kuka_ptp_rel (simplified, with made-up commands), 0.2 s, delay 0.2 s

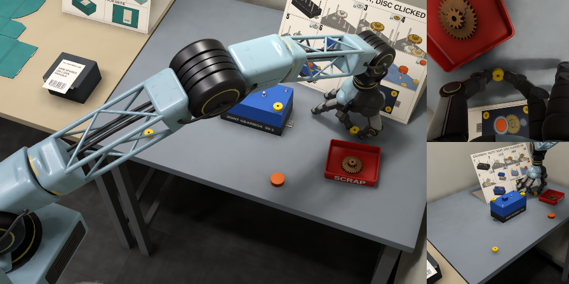R joints 46 67 14 53 -14 62 -100, 746 -580 23, 0 0 -100, 40 92 0, 19, tips 0 -22 175, 30 114 166, 0 20 178, -30 121 160. Torso joints 485. Base. Camera -259 -683 1291, 52 28 -80, 39 -92 -6

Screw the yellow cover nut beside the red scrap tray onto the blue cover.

PTP_REL {A1 0.17, A2 -1.13, A3 0.35, A4 0.50, A5 -0.24, A6 0.66, A7 -1.31}
GRIP(4.1)
SET_index({index_x 0.0, index_y 8.2, index_z -7.2})
SET_ring({ring_x 0.0, ring_y 3.8, ring_z -3.8})
